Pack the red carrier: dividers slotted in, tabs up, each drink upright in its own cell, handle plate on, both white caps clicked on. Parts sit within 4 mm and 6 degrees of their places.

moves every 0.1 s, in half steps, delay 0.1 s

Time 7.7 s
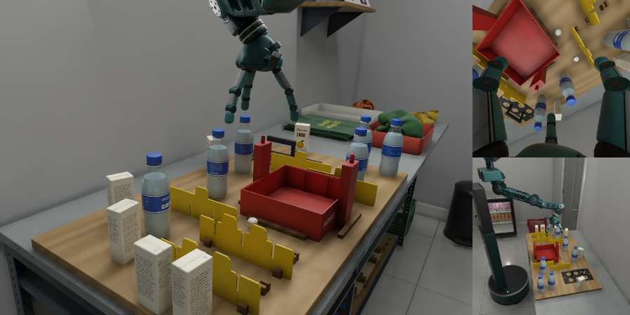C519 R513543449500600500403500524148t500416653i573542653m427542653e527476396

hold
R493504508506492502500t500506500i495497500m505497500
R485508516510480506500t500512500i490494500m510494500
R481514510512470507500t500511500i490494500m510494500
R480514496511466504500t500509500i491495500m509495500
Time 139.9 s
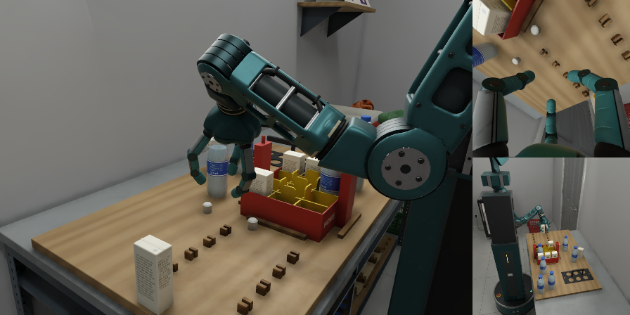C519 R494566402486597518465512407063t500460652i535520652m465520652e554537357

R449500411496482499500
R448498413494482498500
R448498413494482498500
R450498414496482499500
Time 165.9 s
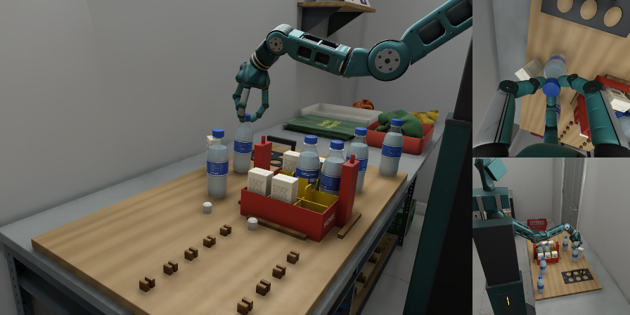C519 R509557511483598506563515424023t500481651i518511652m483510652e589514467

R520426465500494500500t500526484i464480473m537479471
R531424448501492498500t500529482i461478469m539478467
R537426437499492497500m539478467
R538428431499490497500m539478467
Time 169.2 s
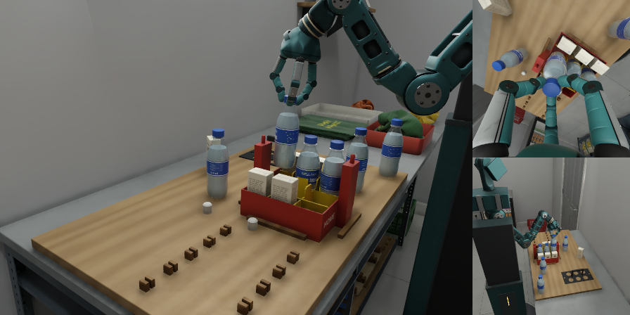C519 R534538467488599499581510442022t500481651i518510652m483510652e602529449

R500512500i460480468m540480467
R502528501i460480468m540480467
R503536499i460480468m540480467
R503538499i460480468m540480467
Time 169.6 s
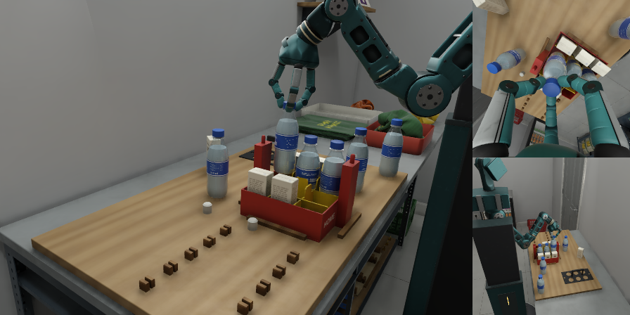C519 R534544467488599499581509442022t500481651i518510652m483510652e605531449

R500544500i460480468m540480467
R500556500i460480468m540480467
R500558500499500502500i460480468m540480467
R502550501i460480468m540480467
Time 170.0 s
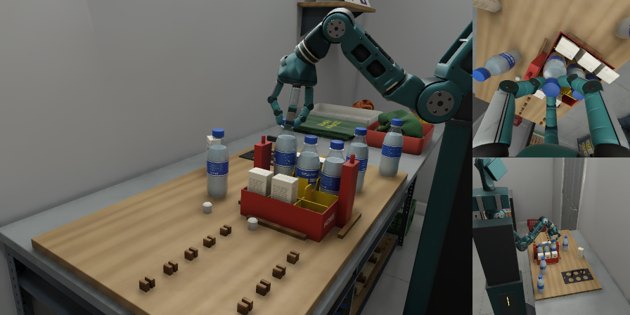C519 R534555467488599499581509442022t500481651i518510652m483510652e611534448

R502534501i460480469m541480467
Ri460481468m541480467
R501502498i460481468m541480467
Ri460481468m541480467
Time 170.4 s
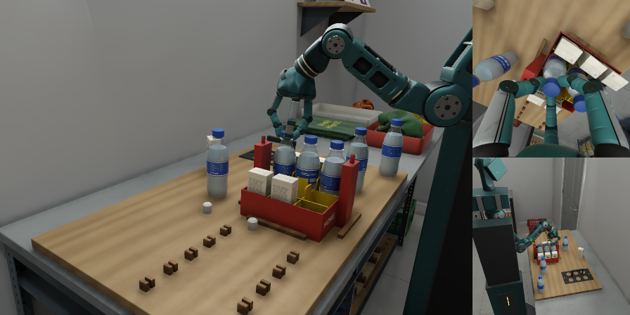C519 R534560467487599499581510442022t500481651i518510652m484510652e613535447

Ri460481468m541480467
R502500501i460481468m541480467
Rt500528482i460481468m541480467
R502502501t500515492i477489487m523489486
R500502500t500500501i499500500m501500500
Rt500499500i501500500m499500500
Rt500499500i501501500m499501500
Rt500499499i501501499m499501499
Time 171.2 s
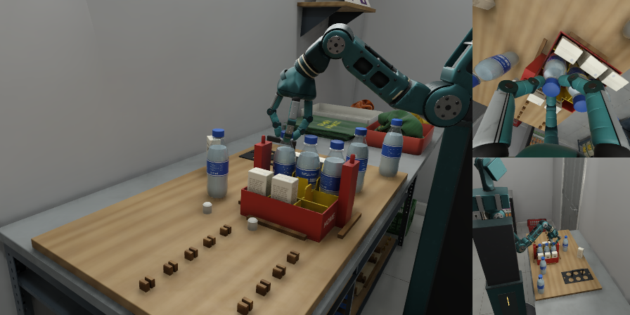C519 R534560467487599499581510442027t500479652i520512652m481511653e613535447

Rt500498500i502501500m499501500
Rt500492500i507504500m492505500
Rt500490501i506503501
Rt500493501m494503500
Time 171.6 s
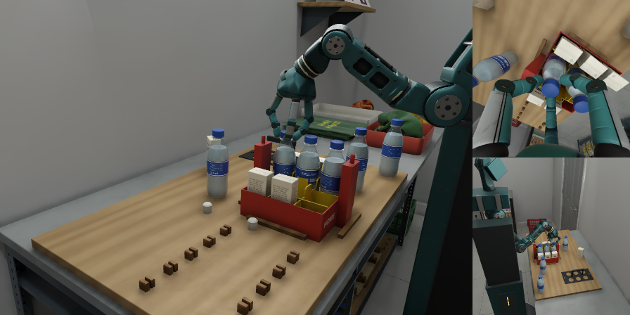C519 R534560467487599499581510442040t500472652i525514652m476514653e613535447

Rt500498501i501501500
R500492500
R500482500
R500472500
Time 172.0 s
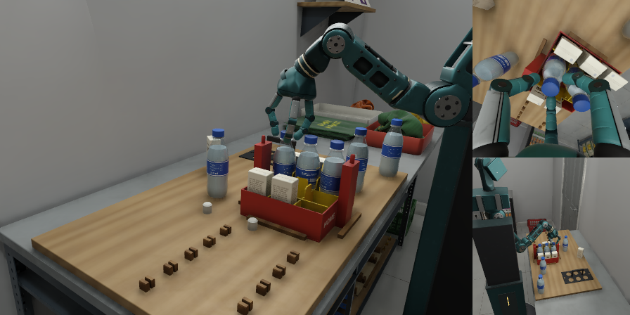C519 R534558467487599499581510442044t500470653i526515652m474515653e613535447

R500464500
R500468500
R500484500
hold
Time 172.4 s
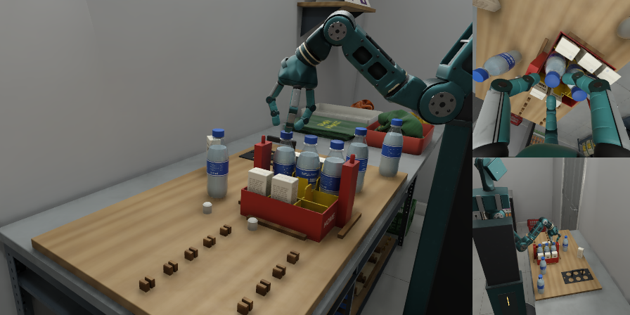C519 R534553467487599499581510442044t500470653i526515652m474515653e610533448

hold
hold
R494476504t500495500i505503500m496503500
R484452513502502501500t500491500i508505500m492505500
R460450536503506503500
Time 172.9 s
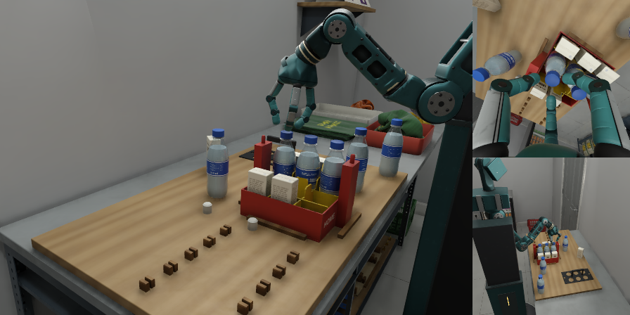C519 R533549467487599499581510442048t500467653i528516652m472516653e606531449

R438458560504510506500
R425464572505512508500t500498500
R422466573507510509500
R423466571507510509500
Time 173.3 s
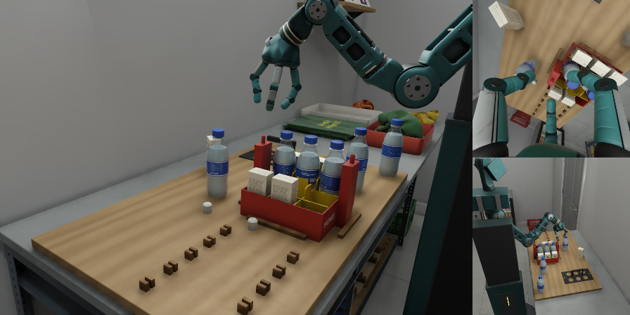C519 R519540480483598503576515437062t500461653i534520652m466520653e594522455

R423466571507508509500
R423466571509508510500
R423466571509508510500
R423466571507508509500
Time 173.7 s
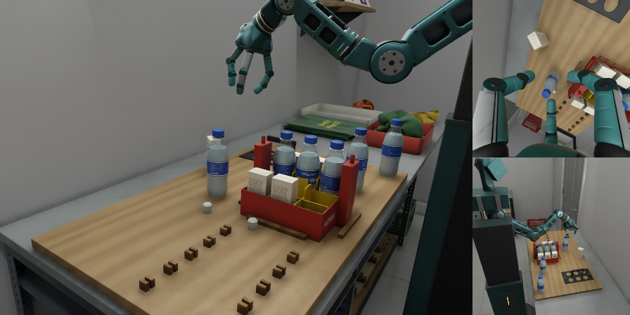C519 R502533496478597510571523433062t500460653i534520652m466520653e583509462

R426468570507506509500
R434472560507504509500
R447476548506504507500
R470486527
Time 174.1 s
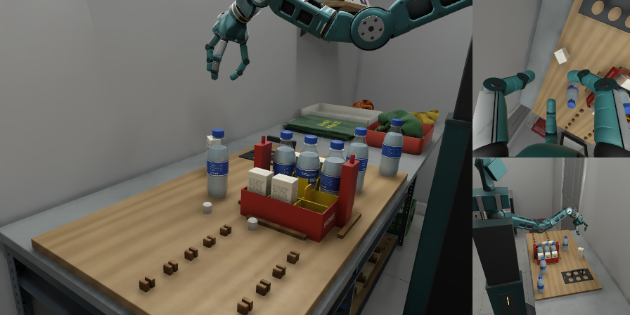C519 R487527510473595515567529432062t500460653i534520652m466520653e574491468

R490494509503500503500
hold
R501500498
hold
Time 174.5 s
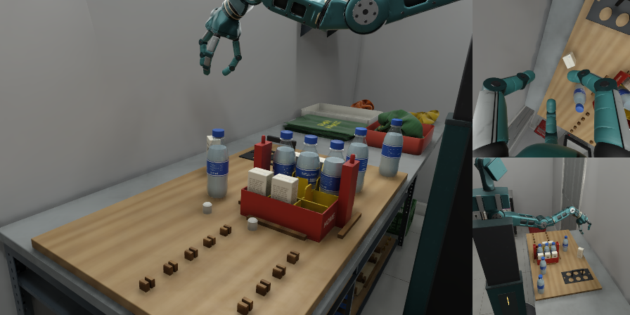C519 R484525512472595516566531432062t500460653i534520652m466520653e573489469

hold
R498502499
R499502497
hold
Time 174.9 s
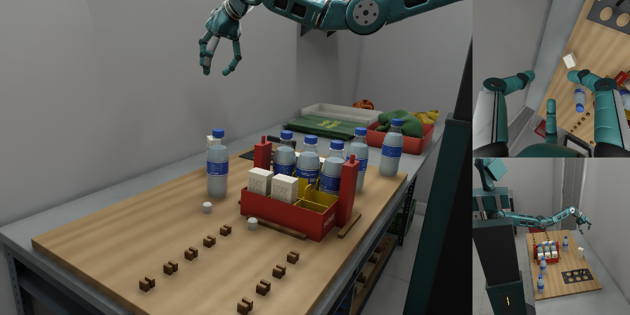C519 R484526512472595516566531432062t500460653i534520652m466520653e573489468

hold
R500500500
hold
R500502500
R500510500e500512500
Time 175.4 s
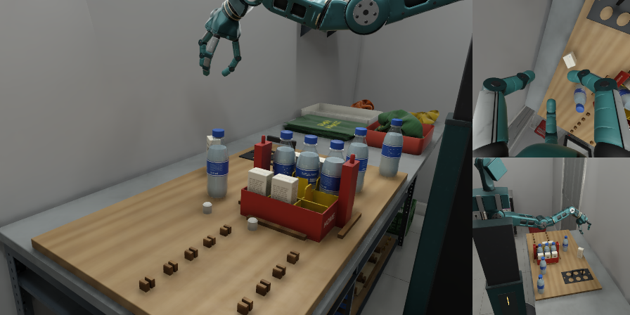C519 R484526512472595516566531432062t500460653i534520652m466520653e573489468

R500524500e500526500
R500536500e500538500
R500542500e500544500
R500552500e503548499
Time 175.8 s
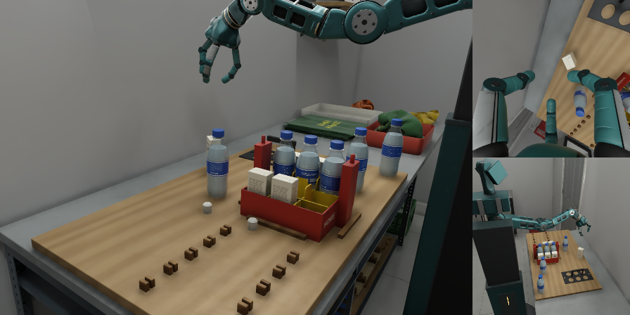C519 R484533512472595516566531432062t500460653i534520652m466520653e573497468

R500554500e503548499
R500552500e503546499
R502546501e500544500
R503542499e500544500
